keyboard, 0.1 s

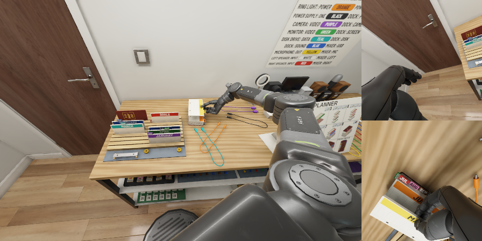R 151 496 613, -98 19 6, 19 98 -3, 0, tips 15 39 124, 24 53 125, 7 54 125, -10 43 56, -22 42 51. L -429 105 -19, 0 100 0, 50 0 -87, 96, tips 15 12 123, 21 -106 124, 4 -106 125, -13 -107 122, -28 -104 102. Base. Head -30 44. Camera 582, 1 71 70, 100 -1 0

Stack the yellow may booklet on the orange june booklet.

R> f1 l1
